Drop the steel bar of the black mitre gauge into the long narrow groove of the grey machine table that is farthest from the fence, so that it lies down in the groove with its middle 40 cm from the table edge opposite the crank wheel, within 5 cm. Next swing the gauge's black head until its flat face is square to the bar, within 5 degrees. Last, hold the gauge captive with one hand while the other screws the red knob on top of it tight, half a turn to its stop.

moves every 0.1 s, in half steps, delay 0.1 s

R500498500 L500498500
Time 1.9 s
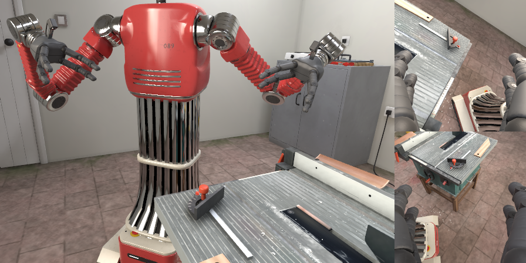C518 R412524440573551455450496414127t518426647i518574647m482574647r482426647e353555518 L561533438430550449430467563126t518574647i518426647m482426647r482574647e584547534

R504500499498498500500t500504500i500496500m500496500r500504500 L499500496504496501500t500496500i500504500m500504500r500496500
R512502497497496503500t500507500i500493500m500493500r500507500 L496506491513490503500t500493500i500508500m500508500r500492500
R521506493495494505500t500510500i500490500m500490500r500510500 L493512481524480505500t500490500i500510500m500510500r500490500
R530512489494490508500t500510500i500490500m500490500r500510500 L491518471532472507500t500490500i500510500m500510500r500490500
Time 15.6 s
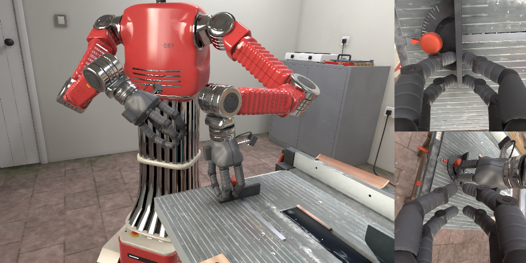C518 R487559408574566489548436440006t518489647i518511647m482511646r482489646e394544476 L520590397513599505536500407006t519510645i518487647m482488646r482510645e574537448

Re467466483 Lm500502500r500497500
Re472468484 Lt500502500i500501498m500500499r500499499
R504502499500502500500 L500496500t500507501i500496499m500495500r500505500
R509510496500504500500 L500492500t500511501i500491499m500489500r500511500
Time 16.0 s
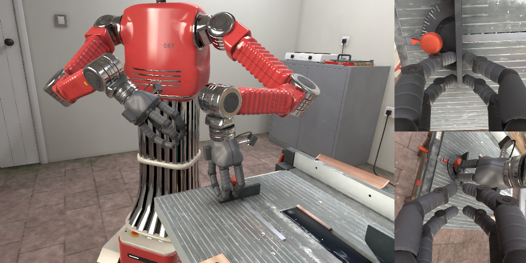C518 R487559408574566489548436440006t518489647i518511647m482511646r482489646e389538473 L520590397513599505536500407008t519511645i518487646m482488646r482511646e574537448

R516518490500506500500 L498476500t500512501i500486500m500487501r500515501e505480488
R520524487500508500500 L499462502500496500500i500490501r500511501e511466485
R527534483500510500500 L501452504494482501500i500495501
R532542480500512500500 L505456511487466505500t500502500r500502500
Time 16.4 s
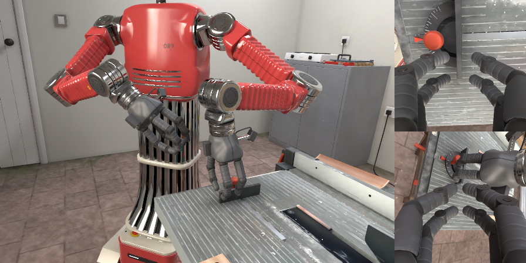C518 R490564405574566485545436438006t518489647i518511647m482511646r482489646e393540473 L519585397513599505538499407032t519524647i518475646m482476647r482524647e576532446

R539550476500516502500 L510468516481450509500
R539552472499518502500e541506498 L514482517478442510500
R540554472498516500500e540502496 L515490519478436511500
R537550475498516499500e543504498 L513494520479436515500
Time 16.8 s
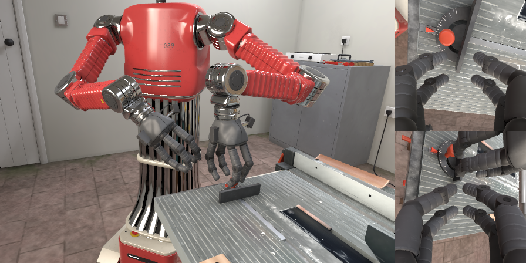C518 R498575400571566477538436433006t518489647i518511647m482511646r482489646e402541473 L521580399507600494569491428034t519525647i518475646m482475647r482525647e584529452

R536546477500516498500 L513496520479436517500
R533538482500512500500 L515500519482438519500e537488544
R532532488498508500500 L515510519484440520500e534492547
R534526496 L512520518486446520500
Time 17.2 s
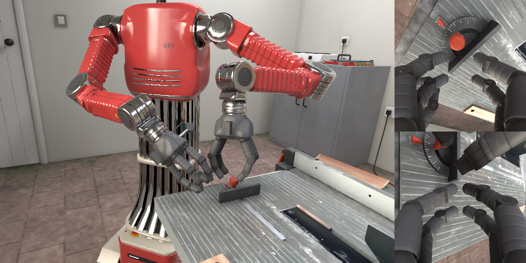C518 R506585395569566471531436430006t518489647i518511647m482511646r482489646e411542473 L524580403500598481594494468034t519525647i518475646m482475647r482525647e592527462

R531516501 L507528511491466513500
R523514503 L503532503
R515512503 L500520500
R511508503e507494496
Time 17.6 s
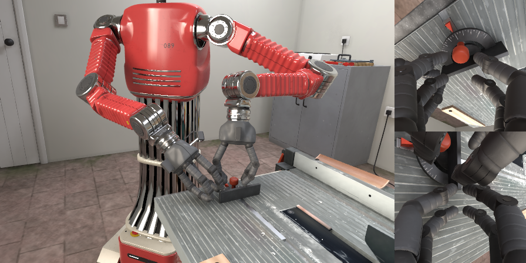C518 R511589394569566470530436430006t518489647i518511647m482511646r482489646e417543474 L525586404497597476599500488034t519525647i518475646m482475647r482525647e594527466

hold
L500498502
hold
hold
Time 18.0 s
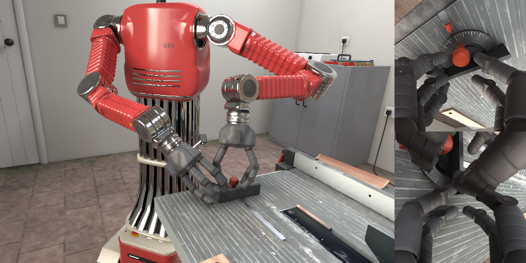C518 R512590394569566469530435430007t518489647i518511647m482511646r482489646e417542473 L525586404497597476599500488034t519525647i518475646m482475647r482525647e594527466

R500498502t500502500i500498500m500498500r500502500 L500496500t500498500i500502500m500502500r500498500
R499500502t500505500i500495500m500496500r500504500 Lt500495500i500505500m500506500r500495500
Rt500505500m500496500r500504500 L500496500t500491500i500508500m500509500r500491500
R500500502t500505500i500500499m500495500r500505500 Lt500490500i500510500m500511500r500489500
Rt500502499i500496498m500498499r500502499 Lt500497500i500502500m500502500r500498500
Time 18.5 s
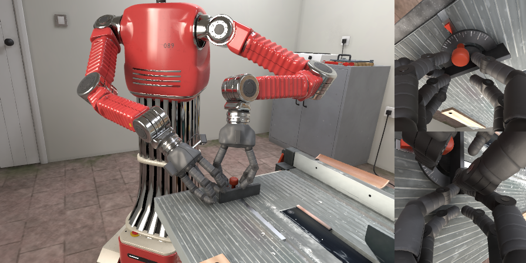C518 R512590395569566469530435430002t518493647i518510647m482508647r482492647e417542473 L525586404497597476599500488022t519518647i518480646m482481647r482519647e594528466

Rt500504497i500490496m500494497r500506497 Lt500491496i500513495m500513495r500488495
R500500500t500504497i500488495m500493496r500507496 Lt500479489i500530484m500527484r500473485
Rt500505498i500488496m500493497r500507497 Lt500469482i500543472m500539473r500461474
Lm500529479r500470479
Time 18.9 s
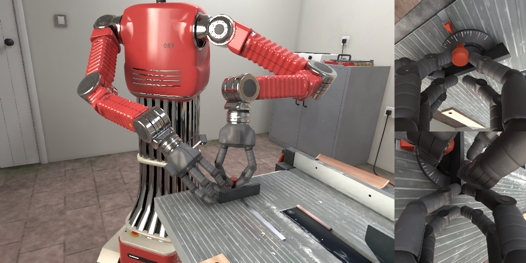C518 R512590395569565469530435430000t518494646i518509646m482506646r482494646e417542473 L525586404497597476599500488017t519516646i518483646m482495641r482506641e594528466

Lt500469482i500544472m500530480r500470480
L500496502500504500500
L499496502500520500500
L496496501500540500500
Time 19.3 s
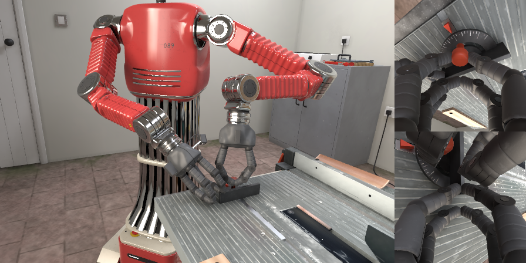C518 R512590395569565469530435430000t518494646i518509647m482506646r482494646e417542473 L525586404496597476598500482016t519515646i518483646m482496641r482505641e595527466

L493496504500564500500
L491496504500584500500
L491496506500594500500
L494496508500594500500
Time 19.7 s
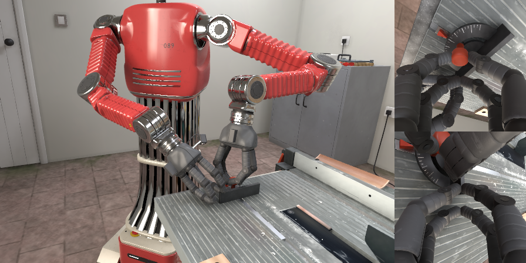C518 R512590395569565469530435430000t518494646i518509647m482506646r482494646e417542473 L523586405484597482575500433016t520515645i518483646m482496641r482505641e597520466

L494496510500594500500
L496496509500594500500
L497496511500594500500
L498496511500598500500
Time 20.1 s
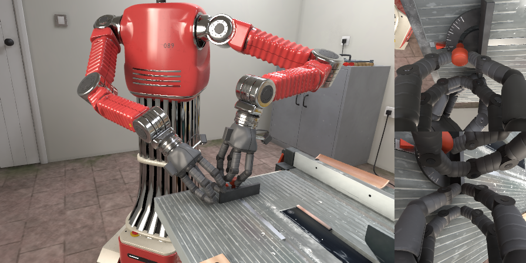C518 R512590395569565469530435430000t519495646i518509647m482506646r482494646e417542473 L522586408476597496516500401016t520515645i518483646m482496641r482505641e597518464

L500496510500596500500
L501496512498596500500
L503496512498594500500
L505496511498596500500
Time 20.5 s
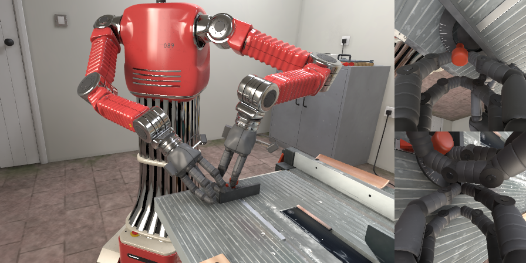C518 R512590395569565469530435430000t519495646i518509647m482506646r482494646e417542473 L522586410479597512450500413016t520515645i518483646m482496641r482505641e593522460

L506496509500594500500i501544471
L508496506500596498500t498470483i501544471
L510496506498596500500i501544471
L509496504498592500500i502544471
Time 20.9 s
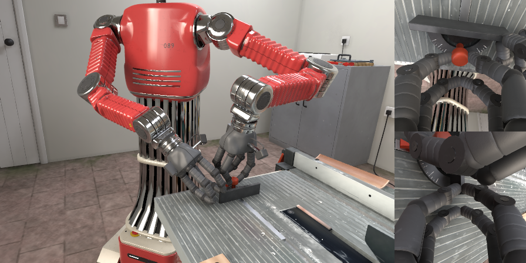C518 R512590395569565469530435430000t519495646i518509647m482506646r482494646e417542473 L524586412491597523407500464016t519515646i518483646m482496641r482505641e589525455

L509496502500576500500i502544471
L506496501500556500500i502544471
L502496501498530500500i502544471
Li502544471
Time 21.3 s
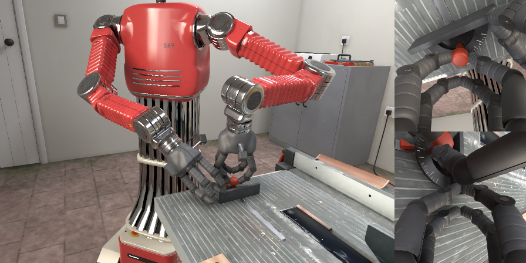C518 R512590395569565469530435430000t519495646i518509647m482506646r482494646e417542473 L526586413501597524400500505016t519515646i518483646m482496641r482505641e586526452

Li502544471
Li502544471
L500496500500502502500i502544471
L502496500500510502500i502544471
L502496501500518500500i502544471
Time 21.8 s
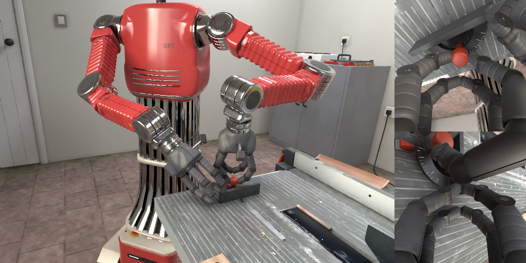C518 R512590395569565469530435430000t519495646i518509647m482506646r482494646e417542473 L526586413502597525400500508016t519515646i518483646m482496641r482505641e586526452

L502496501500524500500i502544471
L502496500498524500500i502544471
L502496500498524500500i502544471
L502496501500524500500i502544471
